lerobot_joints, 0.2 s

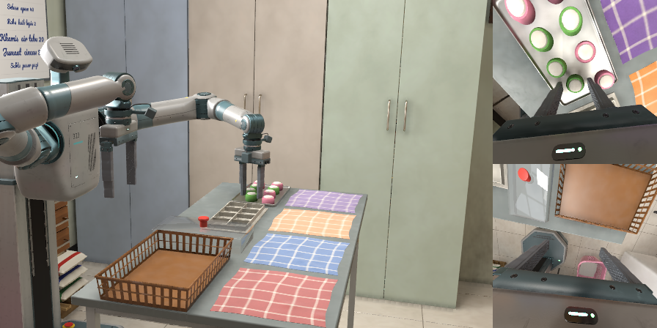R joints 131 66 -103 130 -62 98 -116, 403 -333 202, 0 0 -100, 0 -100 0, 128. L joints 100 48 -103 98 -84 84 -65, 627 304 31, 0 0 -100, 91 -41 0, 61. Torso joints 558. Base. Camera 1005 -1646 569, -20 96 -21, 98 20 2
{"right_j1.pos": 130.8, "right_j2.pos": 66.0, "right_j3.pos": -103.5, "right_j4.pos": 130.1, "right_j5.pos": -62.1, "right_j6.pos": 97.9, "right_j7.pos": -115.9, "right_grip.pos": 100, "left_j1.pos": 100.4, "left_j2.pos": 47.7, "left_j3.pos": -102.8, "left_j4.pos": 97.6, "left_j5.pos": -83.8, "left_j6.pos": 84.1, "left_j7.pos": -65.1, "left_grip.pos": 48, "t1.pos": 558.1, "forward.pos": 0.0, "left.pos": 0.0, "turn_left.pos": 0.0}

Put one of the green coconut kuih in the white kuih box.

{"right_j1.pos": 130.8, "right_j2.pos": 66.0, "right_j3.pos": -103.5, "right_j4.pos": 130.1, "right_j5.pos": -62.1, "right_j6.pos": 97.9, "right_j7.pos": -115.9, "right_grip.pos": 100, "left_j1.pos": 100.4, "left_j2.pos": 47.6, "left_j3.pos": -102.7, "left_j4.pos": 97.7, "left_j5.pos": -83.8, "left_j6.pos": 84.2, "left_j7.pos": -64.9, "left_grip.pos": 45, "t1.pos": 558.1, "forward.pos": 0.0, "left.pos": 0.0, "turn_left.pos": 0.0}
